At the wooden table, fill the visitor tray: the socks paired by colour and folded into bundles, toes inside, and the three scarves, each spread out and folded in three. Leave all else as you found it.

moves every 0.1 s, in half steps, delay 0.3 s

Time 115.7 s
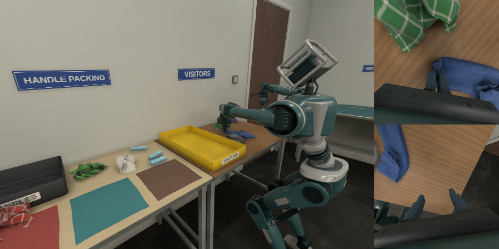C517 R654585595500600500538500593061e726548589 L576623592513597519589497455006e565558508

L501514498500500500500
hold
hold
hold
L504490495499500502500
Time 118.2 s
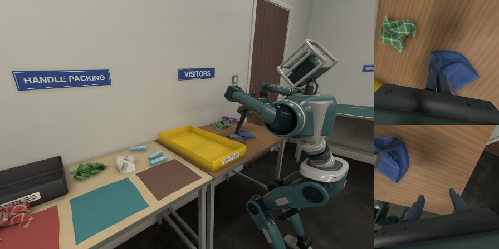C517 R654585595500600500538500593061e726548589 L605601575480593531568536436005e568530505

L526546462510514520500
L520546470510512517500
L518544473509510512500
L516534479505506506500
L512524484500504503500
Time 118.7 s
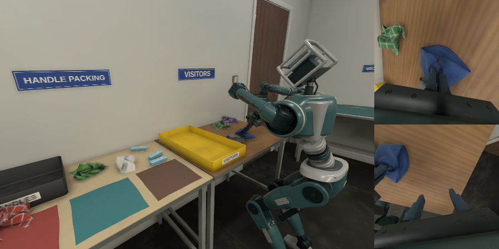C517 R654585595500600500538500593061e726548589 L614613564468583545550555433005e575528509

L507516488
L506510492
L504506495
hold
hold
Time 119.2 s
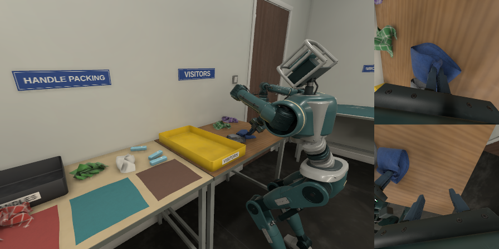C517 R654585595500600500538500593061e726548589 L616618561467582547547557433005e578531511

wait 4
L500500500500500500510
L500500500500500500505
hold
hold
hold
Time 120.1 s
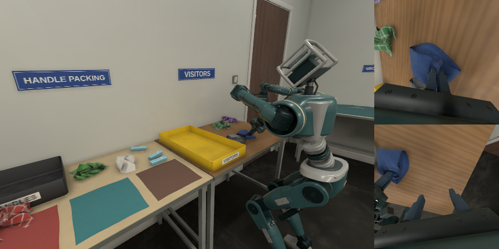C517 R654585595500600500538500593061e726548589 L617618560467582546547557433012e578531512

hold
L500500500500500500509
hold
hold
hold
hold
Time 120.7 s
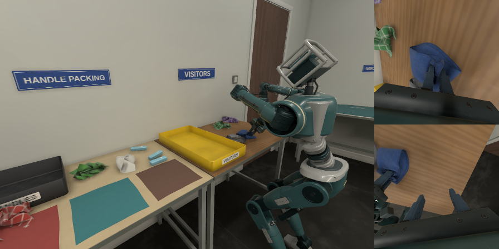C517 R654585595500600500538500593061e726548589 L617618560467582546547557433018e578531512

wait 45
L500500500500500500507
L500498500
hold
hold
hold
hold
hold
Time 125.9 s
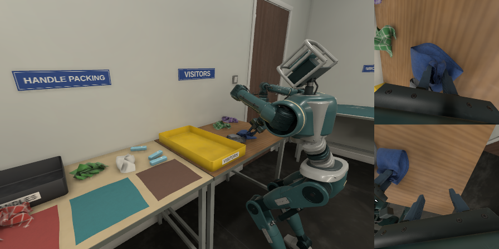C517 R654585595500600500538500593061e726548589 L617618560467582546547557433025e578531511

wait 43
L501498498500500500505
L507488490497498498500
L513478482494496495506
L519466474492494494500
L523464472490492493500
L513478482
hold
hold
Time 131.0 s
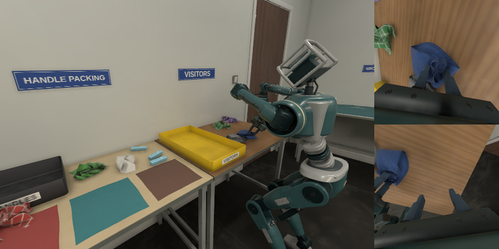C517 R654585595500600500538500593061e726548589 L621611555469586540553551432035e578527510

hold
hold
L502492501496486495506
L502484501496474489511e500494497
L499482502496470485500
L499484502498470486507
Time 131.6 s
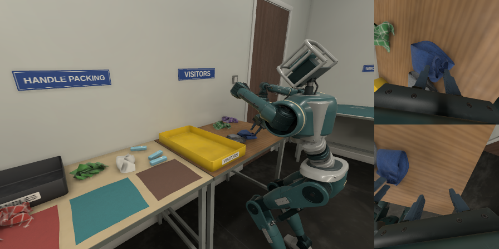C517 R654585595500600500538500593061e726548589 L621610554469587539554549432035e577527510

L499486502498470486500
L498486503498470486506
L498486503500470487500
L498490503500470487506
L498492503501472488500
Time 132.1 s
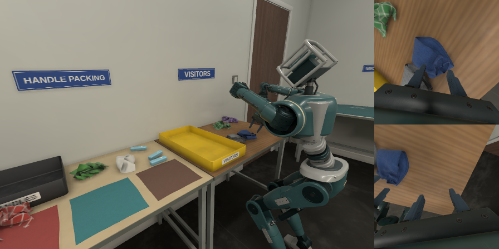C517 R654585595500600500538500593061e726548589 L621606555472592528578539450056e575527508

L498492503501472488506
L498494503504472488500
L496498505504472488506
L496500505504474488500
L497500508506474489506
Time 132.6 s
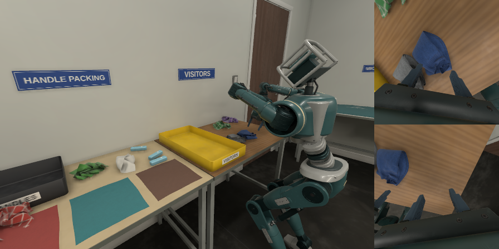C517 R654585595500600500538500593061e726548589 L620603556477595522593528477070e573528507

L494500508507472490500
L493500510507472490507
L492502511507472490500
L492502514510472490507
L489502514510472490500
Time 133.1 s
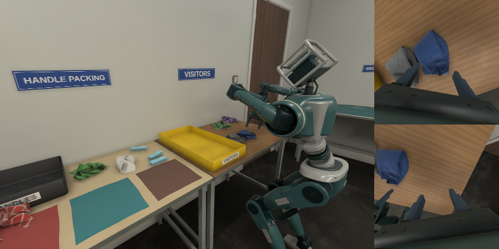C517 R654585595500600500538500593061e726548589 L619603558481596522598519504089e570529506

L489504514512472491507
L488506516512470491500
L487506518512470491507e497498498
L486506519513472492500
L490506517514474495500
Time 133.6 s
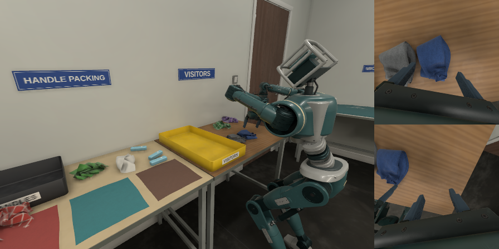C517 R654585595500600500538500593061e726548589 L616604561483595527595509529103e568531505

L493506510508484496500
hold
hold
L500500500500500500500
L500504500500498500500
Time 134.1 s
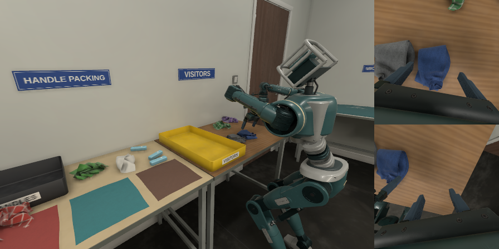C517 R654585595500600500538500593061e726548589 L613606565482593532587500550110e567531505

L500524497500496500500
L498546493500494500500
L498552493500494500500
L498546496500494500500
L498538499
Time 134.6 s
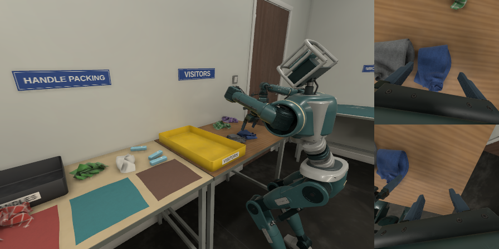C517 R654585595500600500538500593061e726548589 L613612564481593531585500552110e567534506

L500532500
L500528500
L500524500
L501520498
L501514498
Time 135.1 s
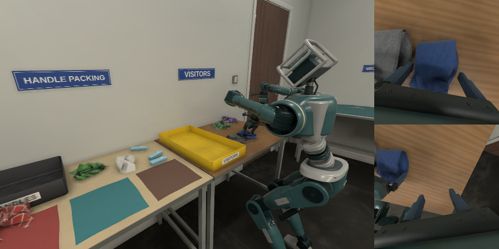C517 R654585595500600500538500593061e726548589 L612621564480593531584500554110e568540508

L500508500
hold
L500508500
hold
L500508500500500497491
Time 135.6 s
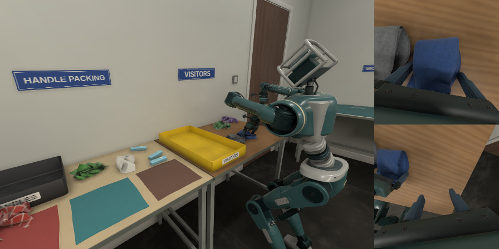C517 R654585595500600500538500593061e726548589 L613624564479593531584501554110e569541509

hold
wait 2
L502508501501500498490
hold
L503508502500500497497
hold
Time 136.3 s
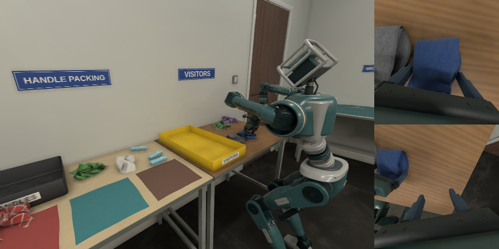C517 R654585595500600500538500593061e726548589 L612624564479593531584501554099e569541509

L502508501501500498490
hold
hold
hold
L503508502500502497497
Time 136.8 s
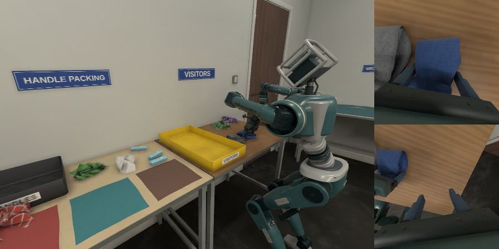C517 R654585595500600500538500593061e726548589 L612624563478593531584501555084e569541509

L503508502500502497490
hold
hold
L502508501501500498497
hold
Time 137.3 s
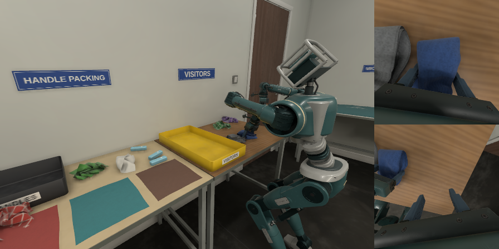C517 R654585595500600500538500593061e726548589 L613624564479593531584501554073e569541509

L502508501
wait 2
L500500500500500500500
hold
L500500500500500500503
hold
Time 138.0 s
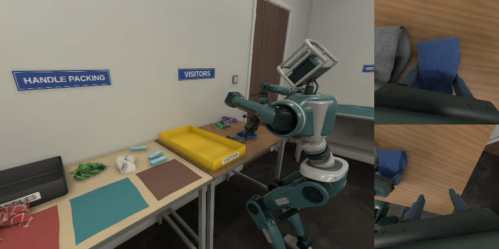C517 R654585595500600500538500593061e726548589 L613624564478593531584501554070e569541509

hold
L499500502500500500497
L499500502500500500490
L500500500500500500490
L500502500500500500490
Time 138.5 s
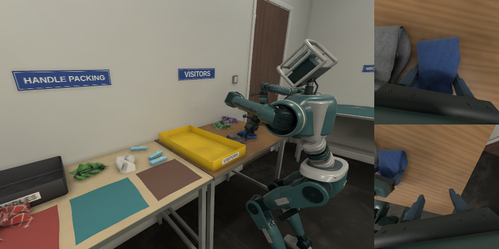C517 R654585595500600500538500593061e726548589 L613624564478593531584501554070e569541509

L500500500500500500490
L500500500500500500490
L500500500500500500490
L500502500500500500490
L500502500500500500490
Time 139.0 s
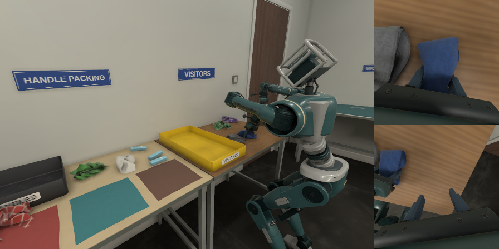C517 R654585595500600500538500593061e726548589 L613624564478593531584501554041e569541509

hold
L498500499500500500497
hold
hold
hold
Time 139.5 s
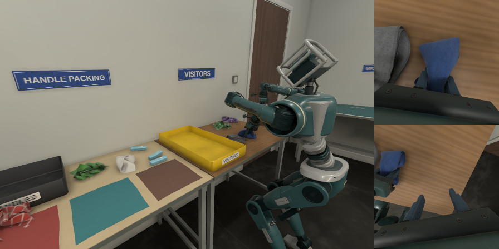C517 R654585595500600500538500593061e726548589 L613624564478593531584501554029e569541509

hold
L500502500500500500492
hold
hold
hold
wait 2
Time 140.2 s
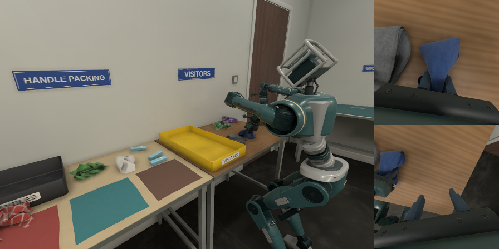C517 R654585595500600500538500593061e726548589 L612624564478592531584501554022e569541509

L500474500
L499448502500500497500
L496440502
L493442502
L489444504
L484446505502500501500
L474446505502498501500
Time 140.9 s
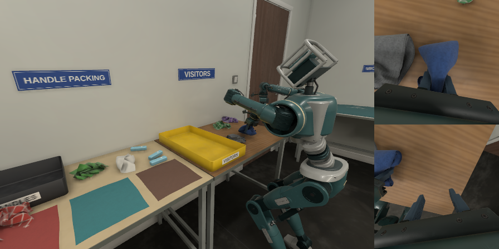C517 R654585595500600500538500593061e726548589 L611610564480593531584500554021e567535506

L465446507502496501500
L457448511503496502500e482472471
L456454509505496504500e483474472
L471472506e489486482
Le496496495
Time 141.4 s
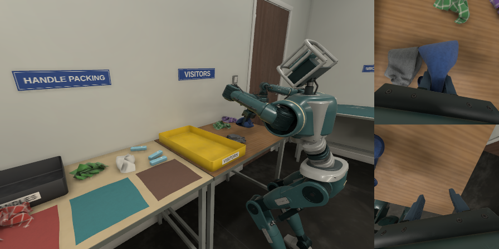C517 R654585595500600500538500593061e726548589 L604596565478592533583500556021e562528499

hold
hold
hold
hold
hold
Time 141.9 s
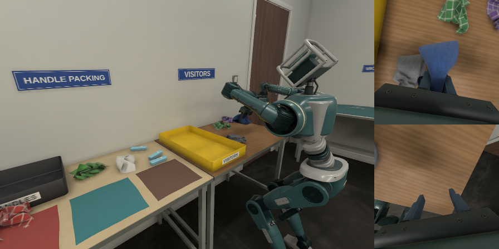C517 R654585595500600500538500593061e726548589 L600593566477591534582500557021e561526497

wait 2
L466496492500498500500
L432492487
L419492485502496501500
L422494484
L422494484502498501500
L422496484502496501500
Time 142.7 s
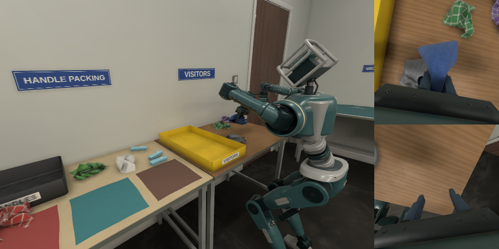C517 R654585595500600500538500593061e726548589 L589592563476591533581500559021e554526490

L424498485e471500451
L424498485502498501500e473504452
L422496487502498501500e473510452
L422498487502498501500e477512458
L423498490e479512457
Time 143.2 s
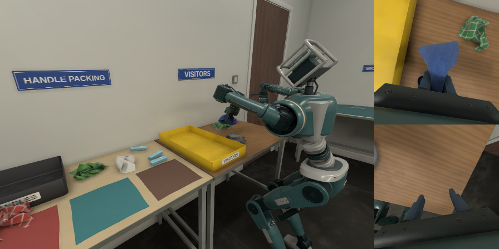C517 R654585595500600500538500593061e726548589 L565591558475590534580500560021e545528476

L423498490502498501500e481512458
L421500489e483514462
L420502487503500502500e485514464
L418504489
L416502489503500502500
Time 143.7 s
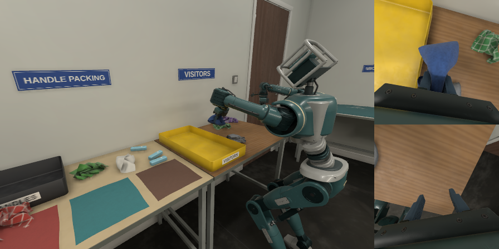C517 R654585595500600500538500593061e726548589 L543591554474590535579499561021e540531465

L416504489503500502500
L416506489503500502500
L414508491503500502500
L416508492503500502500
L419512492503498502500
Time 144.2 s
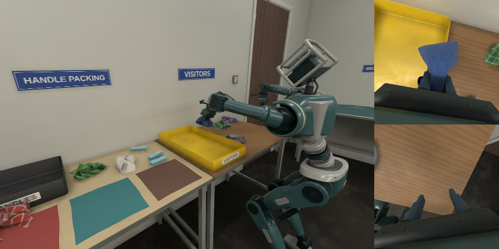C517 R654585595500600500538500593061e726548589 L523592550472589537579499561021e536536456

L420512493503498502500
L425514494e499510502
L431514496503500502500
L438514496
L440516497
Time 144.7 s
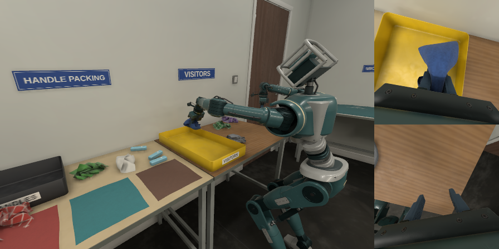C517 R654585595500600500538500593061e726548589 L500596547471587539579499561021e535541455

L443524500
L446532502
L450542503
L454548501
L464552501
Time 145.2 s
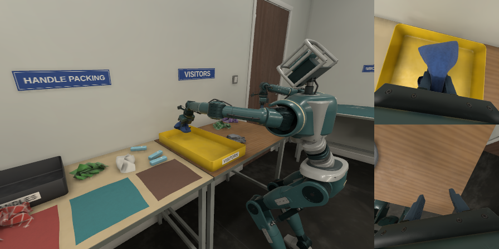C517 R654585595500600500538500593061e726548589 L482603546470587539579499561021e535546459

L476550502
L489546502
L497540500
L500538500
L500536500
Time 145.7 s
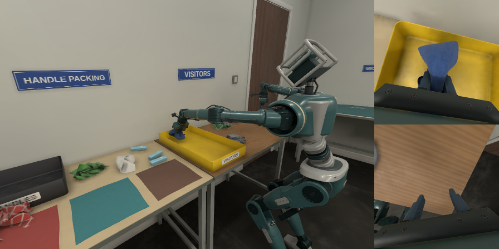C517 R654585595500600500538500593061e726548589 L476616546470587539579500561021e536555466

L500522500
L500508500
hold
hold
L500502500500500500521
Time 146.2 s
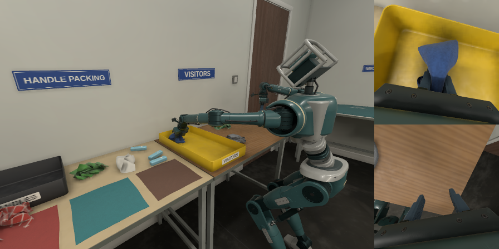C517 R654585595500600500538500593061e726548589 L475622546469587540579500561021e536558467

hold
hold
hold
L502500501500500500517
hold
L500500500
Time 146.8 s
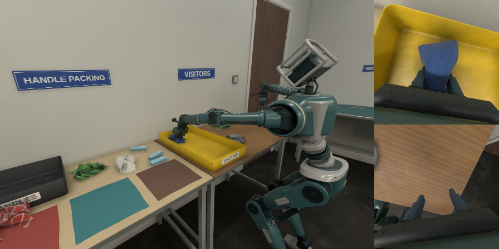C517 R654585595500600500538500593061e726548589 L475622546469587540579500561042e536558467

hold
L500500500500500500515
hold
hold
L500500500
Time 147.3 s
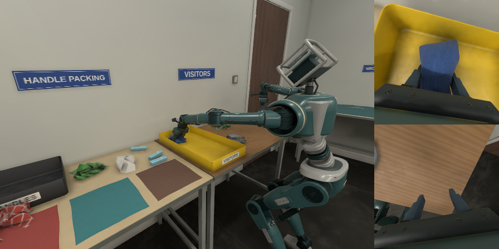C517 R654585595500600500538500593061e726548589 L475622546469587540579500561073e536558467

L500500500500500500511
hold
hold
hold
L500500500500500500507
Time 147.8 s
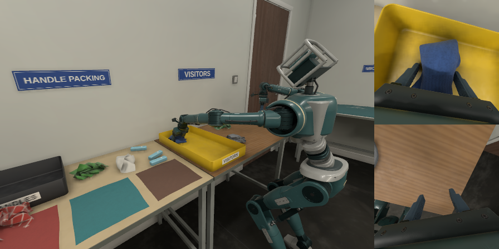C517 R654585595500600500538500593061e726548589 L475622546469587540579500561085e536558467

hold
hold
L500500500500500500503
L501498498
L505484494
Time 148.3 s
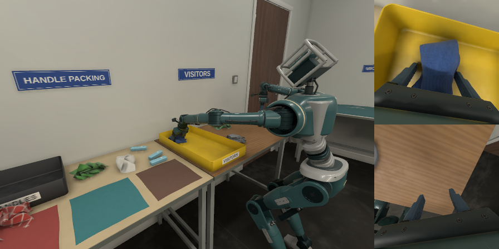C517 R654585595500600500538500593061e726548589 L475622546469587539579500561092e536558467

L510468487
L516452482
L521442478
L526442479
L528448483498500499503e497464470
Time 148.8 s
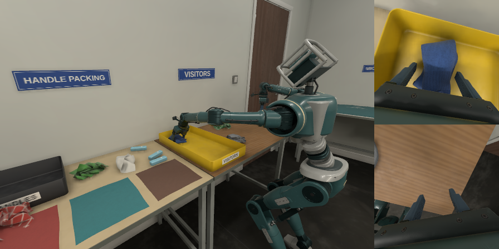C517 R654585595500600500538500593061e726548589 L478614543469586540579500561095e535554461

L533454489
L540454493497500498500
L546456495495500496500
L548458499
L532474501
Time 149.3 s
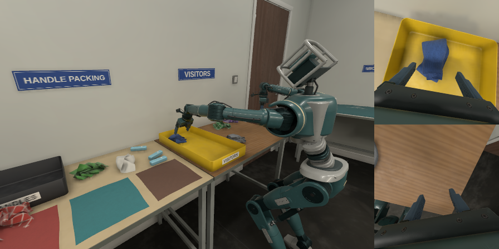C517 R654585595500600500538500593061e726548589 L487602540470587539579500562098e534545452

L512490501498500499500
hold
L500502500
L503500500500502500504
L530496503
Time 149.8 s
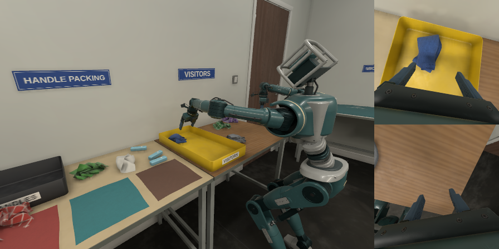C517 R654585595500600500538500593061e726548589 L493596540471588537579500562098e535542450

L562492504498502499506
L576492505
L578494506498502499500
L576496505497502498500
L576494505497504498504
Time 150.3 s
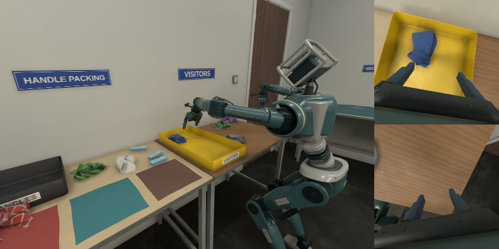C517 R654585595500600500538500593061e726548589 L507594542472589537580500560105e535540449

L576496505e504482508
L576498505498502499500
L576500502497502498500
L574502501
L573500502500502497500
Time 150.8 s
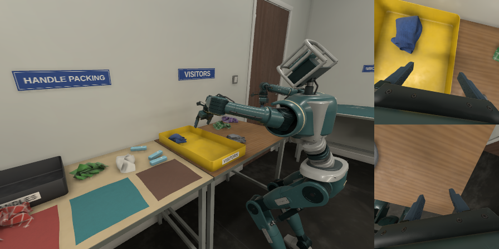C517 R654585595500600500538500593061e726548589 L526593544474590536581500559109e536536450

L573500502497504498500
L576502502
L580504500497502498500e510482530
L581508498497502498500
L583512499497504498500
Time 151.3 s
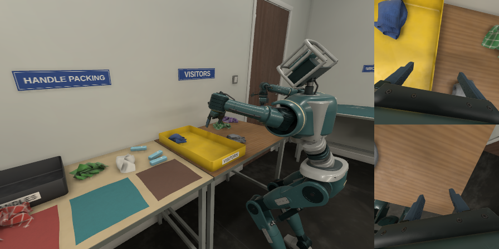C517 R654585595500600500538500593061e726548589 L546593545476591534582500557109e537534456

L583516499497504498500
L581520498497502498500
L574522498497502498500
L570524497e518494543
L558526496500502497500
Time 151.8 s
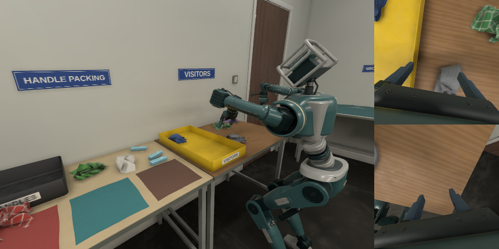C517 R654585595500600500538500593061e726548589 L571597545478592532584500555109e540531467

L547528497
L535534496498500499500
L528540496498500499500
L522548497
L515552496
